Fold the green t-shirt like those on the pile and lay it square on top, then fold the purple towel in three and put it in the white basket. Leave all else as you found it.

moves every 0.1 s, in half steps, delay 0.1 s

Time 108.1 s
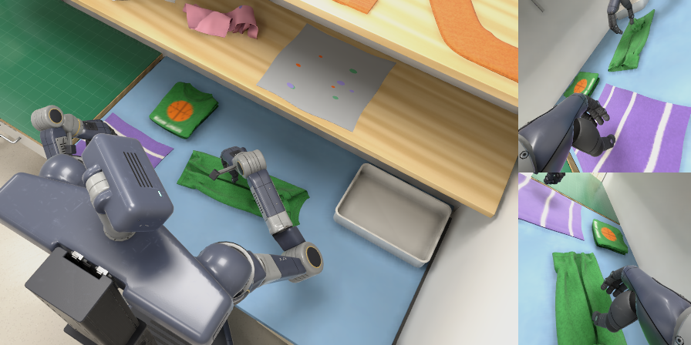C559 R497832450500600499457501590043t515518625i521576625m504576626r487576622l472578609e548804364 L395831467500600500410500456027t515474624i521433625m504432625r488432622l472430610e387827403

R455502516501468499500
R457504518501468499500
R455506519501470501500e485480540
R455506519501470501500
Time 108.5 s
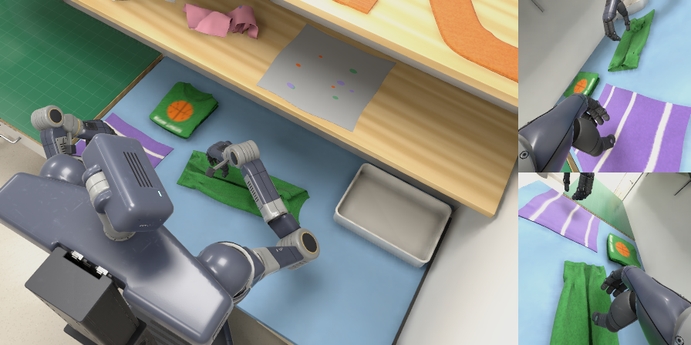C559 R487833455501600500436501577043t515518625i521576625m504576626r487576622l472578609e545801373 L395831467500600500410500456027t515474624i521433625m504432625r488432622l472430610e387827403

R457506515500470500500
R457508515500470500500
R458514516501470501500
R458518516501470501500
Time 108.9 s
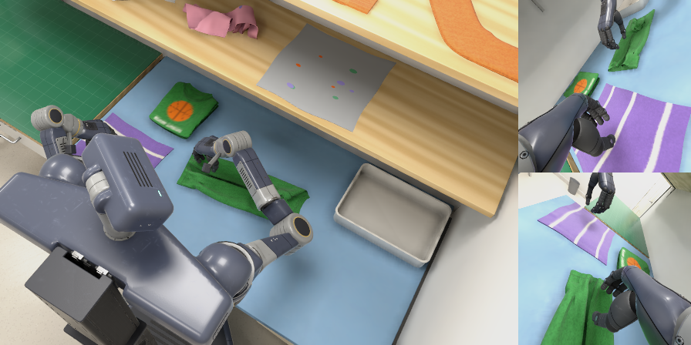C559 R477835459501600499420501560043t515518625i521576625m504576626r487576622l472578609e540797382 L395831467500600500410500456027t515474624i521433625m504432625r488432622l472430610e387827403

R461522514501474501500
R467524511500478500500
R476524509500484500500
R484524506501488501500
